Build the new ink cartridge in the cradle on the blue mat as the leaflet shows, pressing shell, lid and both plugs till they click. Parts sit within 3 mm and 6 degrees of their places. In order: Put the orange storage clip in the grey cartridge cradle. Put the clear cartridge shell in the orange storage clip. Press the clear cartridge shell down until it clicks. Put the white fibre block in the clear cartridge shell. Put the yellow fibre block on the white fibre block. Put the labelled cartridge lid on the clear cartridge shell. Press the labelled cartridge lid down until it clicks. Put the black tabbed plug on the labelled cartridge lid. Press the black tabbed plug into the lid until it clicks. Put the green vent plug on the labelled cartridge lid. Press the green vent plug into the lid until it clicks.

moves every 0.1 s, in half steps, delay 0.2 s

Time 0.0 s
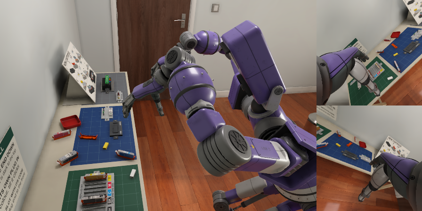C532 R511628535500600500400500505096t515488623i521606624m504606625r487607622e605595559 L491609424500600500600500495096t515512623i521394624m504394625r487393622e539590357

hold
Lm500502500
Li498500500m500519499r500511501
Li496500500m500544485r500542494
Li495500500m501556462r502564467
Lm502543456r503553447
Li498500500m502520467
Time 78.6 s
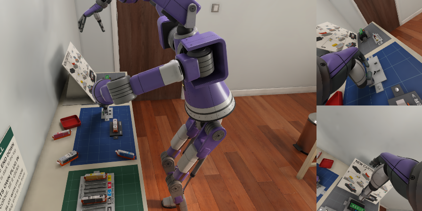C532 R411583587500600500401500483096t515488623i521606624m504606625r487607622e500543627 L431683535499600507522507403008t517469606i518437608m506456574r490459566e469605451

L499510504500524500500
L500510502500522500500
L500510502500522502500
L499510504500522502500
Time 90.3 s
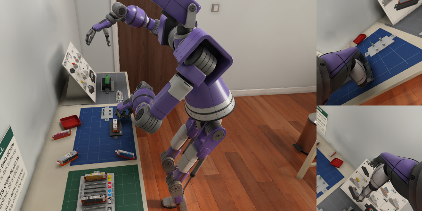C532 R419606586483598490416480450096t515488623i521606624m504606625r487607622e506604633 L456689526493600499598507517000t518461606i519448607m506455564r490458558e493640455

R535602488485460518500
R530600477485464516500
R526600466483468515500
R520592455483472513500
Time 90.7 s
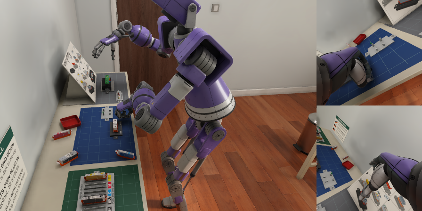C532 R427627584475593473437463432096t515488623i521606624m504606625r487607622e518627622 L456689526493600499598507517000t518461606i519448607m506455564r490458558e493639455

R516592444484476509500
R510582433486484508500
R505576426488490508500
R500570419488494508500
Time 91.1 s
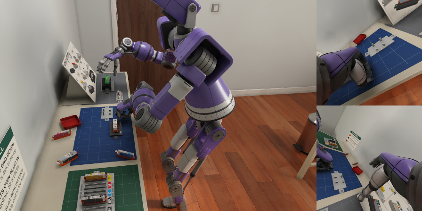C532 R431647573474586457454450427096t515488623i521606624m504606625r487607622e523639612 L456689526493600499598507517000t518461606i519448607m506455564r490458558e493639455

R499566415491498507500
R497560414491500507500
R496556418491500505500
R496550426491500505500
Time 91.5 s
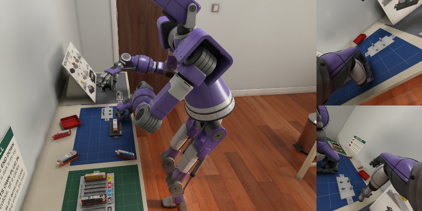C532 R431661555471581449459442430096t515488623i521606624m504606625r487607622e524647599 L456689526493600499598507517000t518461606i519448607m506455564r490458558e493639455

R498540441 Lt501497499i501504498
R499528457495500503500
R498518475
hold
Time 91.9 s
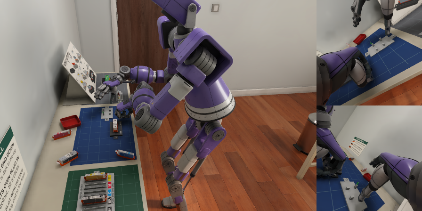C532 R430671541469578445461437433096t515488623i521606624m504606625r487607622e525652590 L456689526493600499598507517000t518461606i519448607m506455564r490458558e493639455

R500502498
hold
hold
L500504500
L500510498
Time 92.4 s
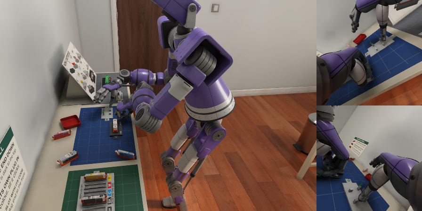C532 R430672539468577444462436433096t515488623i521606624m504606625r487607622e525652589 L456689526493600499598507517000t518461606i520449607m506455564r490458558e493639455

L501510496500502500500
L501508496
L501506496
L501506494
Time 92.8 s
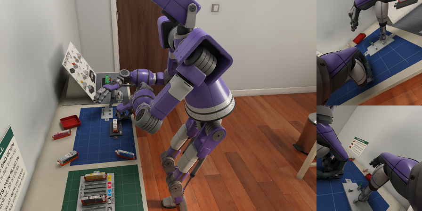C532 R430672539468577444462436433096t515488623i521606624m504606625r487607622e525652589 L457691526493600499598507517000t518461606i520449607m506455564r490458558e494640455

L501504496
hold
L500502500
hold
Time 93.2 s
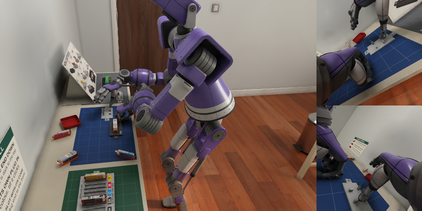C532 R430672539468577444462436433096t515488623i521606624m504606625r487607622e525652589 L457691525493600499598507517000t518461606i520449607m506455564r490458558e494640454

Lt500497499i500503498
Lt500499500i500501500
Lt500501500i500499500
Lt500502500
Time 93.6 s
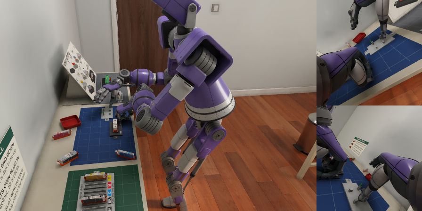C532 R430672539468577444462436433096t515488623i521606624m504606625r487607622e525652589 L457691525493600499598507517000t518461606i519449607m506455564r490458558e494640454

Lt500503500i500498500
Lt500503500i500497500
Lt500507501i499491500m500501504r500501503
Li499490500m500501506r500501505
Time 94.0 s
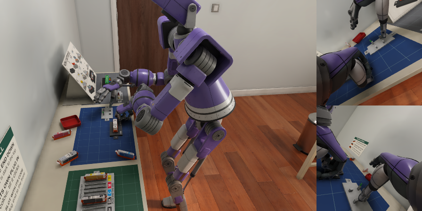C532 R430672539468577444462436433096t515488623i521606624m504606625r487607622e525652589 L457692525493600499598507517000t518464606i519447607m506455564r490458558e494640454

Lt500504500m500501507r500502506
Li499496500m500500506r500501505
hold
L500490500r500500502
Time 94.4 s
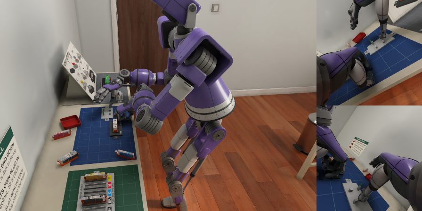C532 R430672539468577444462436433096t515488623i521606624m504606625r487607622e525652589 L457692525493600499598507517007t518469606i519437607m506456571r490459563e494640454

L500482500m500500501
L500480500500508500500
L500484502500520500500
L500488502500532500500e483478469
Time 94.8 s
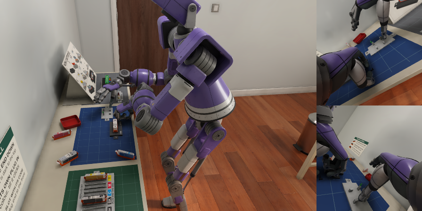C532 R430672539468577444462436433096t515488623i521606624m504606625r487607622e525652589 L457689525493600499598507516008t518469606i518436607m506456574r490460566e493639453

L500494502500542500500e481472460
L498496502500550500500
L498496502500556500500
L500496502500558500500e480458452
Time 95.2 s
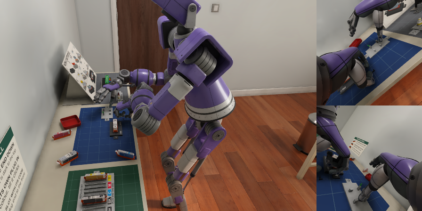C532 R430673539468577444462436433096t515488623i521606624m504606625r487607622e525652589 L456687525493600501599507485008t518469606i518436607m506456574r490460566e490634446

L500496502500558500500
L500496502500558498500
L499496504502558498500e475448469
L497496504502560498500
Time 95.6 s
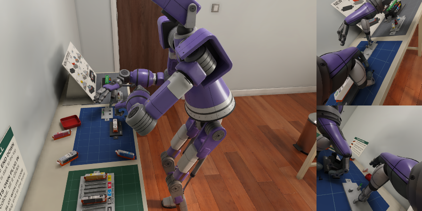C532 R430672539468577444462436433096t515488623i521606624m504606625r487607622e525652589 L457686526494600503584507446008t518469606i518436607m506456574r490460566e486625437

L498496502500558500500
L498496502500558500500
L499496504500558498500e449416514
L499496504500554498500
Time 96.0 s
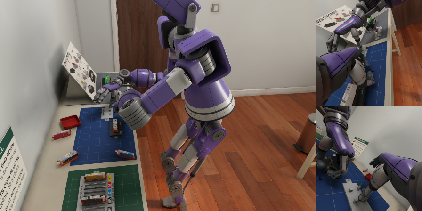C532 R430672539468577444462436433096t515488623i521606624m504606625r487607622e525652589 L456686527495600505558507419008t518469606i518436607m506456574r490460566e479613433

L497498504500546498500
L498498502500536498500
L498498500500524500500
L498498500
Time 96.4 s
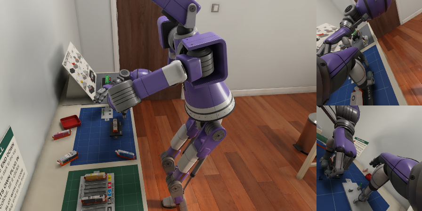C532 R430673539468577445462436433096t515488623i521606624m504606625r487607622e525652589 L456685527498600507525507403008t518469606i518436607m506456574r490460566e469595441

hold
hold
L504512501498502500500
L506524499496504499500
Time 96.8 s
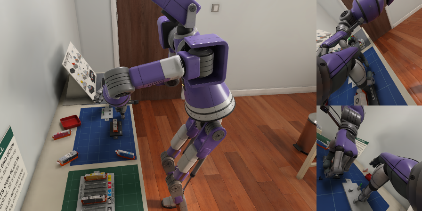C532 R430672539468577444462436433096t515488623i521606624m504606625r487607622e525652589 L456685527499600507517507402008t518469606i518436607m506456574r490460566e467591443

L506528499496504497500
L504524501498504498500
L500520500
L502516500
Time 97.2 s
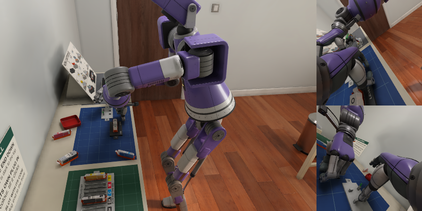C532 R430672539468577445462436433096t515488623i521606624m504606625r487607622e525652589 L457689527500600505515505401008t518469606i518436607m506456574r490460566e466593447

L500510500
hold
hold
hold
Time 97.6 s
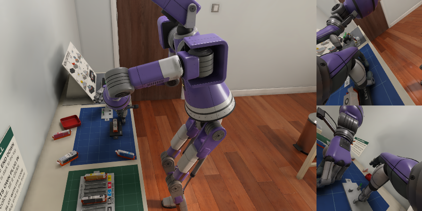C532 R430672539468577445462436433096t515488623i521606624m504606625r487607622e525652589 L457692527500600505514505401008t518469606i518436607m506456574r490460566e467594448

hold
L498502500t500500501
hold
Lt499500501
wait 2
Lt499496501i500504501
Lt500496500
Li500505500
Li501505500
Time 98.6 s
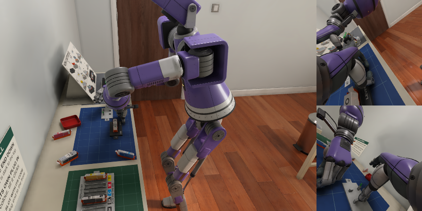C532 R430672539468577444462436433096t515488623i521606624m504606625r487607622e525652589 L457692527500600505514505401003t517466606i518439608m506456574r490460566e466594448

Lt500499500i500505500
Lt500502500i500501499
Lt500500499i500501498m500500498r500500498
Lt501499499i501503499m500500497r500500497
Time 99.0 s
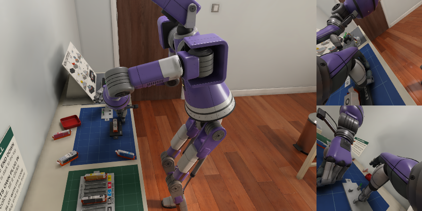C532 R430672539468577444462436433096t515488623i521606624m504606625r487607622e525652589 L457692527500600505514505401002t517466606i518442608m507456574r490460566e466594448

Lm500500497
Lt500499500i500502500m500500497r500500497
Lt500499500i500501500m500500497r500499498
Lt500498500i500501500
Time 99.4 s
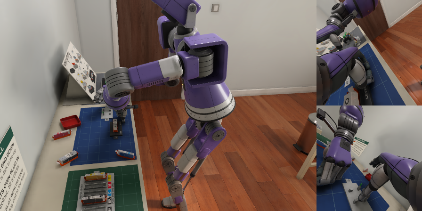C532 R430672539468577444462436433096t515488623i521606624m504606625r487607622e525652589 L457692527500600505514505401000t518465605i519445607m507456569r490459562e467594448

hold
L500498500i500501500
L500494500t500499500i500501500
L500490500
L500488500t500499500i500501500r500500499
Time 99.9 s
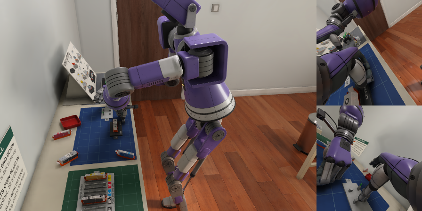C532 R430672539468577444462436433096t515488623i521606624m504606625r487607622e525652589 L457692527500600505514505401000t518463605i519446607m507456568r490459561e466594448

L500488500t499497501i500503501m500500506r500501505
L500490500t499496501
L500492500t500496501
Lt500498500i500501499
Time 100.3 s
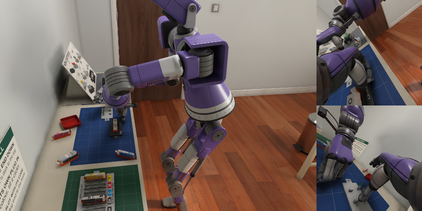C532 R430672539468577444462436433096t515488623i521606624m504606625r487607622e525652589 L457689527500600505514505401000t518461606i519447608m507457571r490459563e466592447

Lt501498499i501504498m500500499r500500499
Lm500500497r500500497
hold
L500498500
L500490500500498500500t500500499i500500499
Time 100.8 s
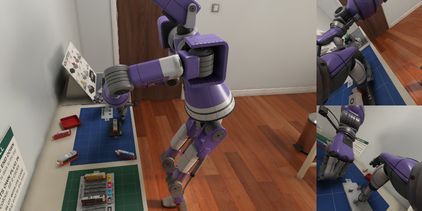C532 R430672539468577444462436433096t515488623i521606624m504606625r487607622e525652589 L457689527500600505514505401000t518460607i519449608m507457572r490460564e466591447

L500482500500494500500t500504499i499495499m500500502r500500502
L500484500500486500500t500506500i499491500r500500503
L500492498500474500500t500506500i499491500
L501498496500462500500m499500502
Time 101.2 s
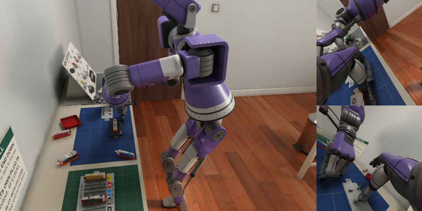C532 R430672539468577444462436433096t515488623i521606624m504606625r487607622e525652589 L457686527500600505517505402000t518462606i519446607m507457572r490460564e467592443

L499498494502450500500
L497498493502446502500
L497500493502442502500
L499498496500440502500e541568499
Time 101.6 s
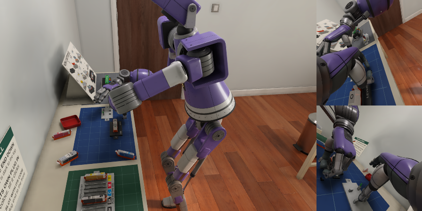C532 R430672539468577444462436433096t515488623i521606624m504606625r487607622e525652589 L457685526499600505545505411004t517467606i518439608m506457574r490460566e478610433

L499498496500440502500
L498498498500442502500
L500500498500444502500e524548528
L500500498500442502500
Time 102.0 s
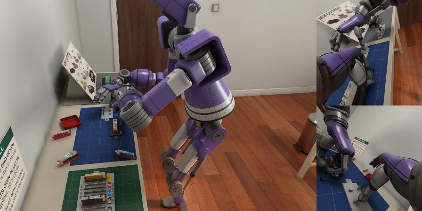C532 R430672539468577444462436433096t515488623i521606624m504606625r487607622e525652589 L456685525496600504578506438004t518467606i518439608m506457574r490460566e486624434

L500500498500442502500
L500500498500448502500e513536543
L500500498500454502500
L498500498500464500500
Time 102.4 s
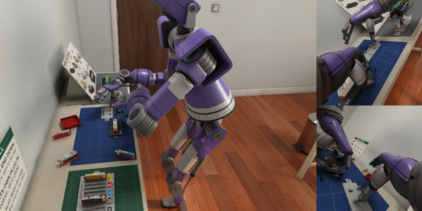C532 R430672539468577444462436433096t515488623i521606624m504606625r487607622e525652589 L456685524494600502597506475004t518467606i518439608m506457574r490460566e490632442

L500500498498474500500
hold
L500500500500496500500
hold
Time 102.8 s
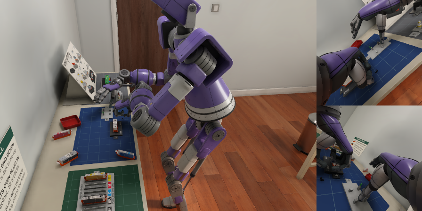C532 R430672539468577444462436433096t515488623i521606624m504606625r487607622e525652589 L456685524493600500600507499004t518467606i518439608m506457574r490460566e491636448

hold
L500504502500494500500
L501508504500486500500
L501510506500482500500
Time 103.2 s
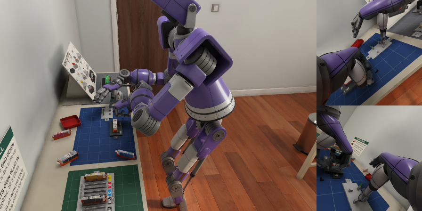C532 R430672539468577444462436433096t515488623i521606624m504606625r487607622e525652589 L456685524493600500600507500004t518467606i518439608m506457574r490460566e491636448

L501510506498480500500e503508529
L501510506498478500500e501508531
L501510506500478498500
L501512506500480498500
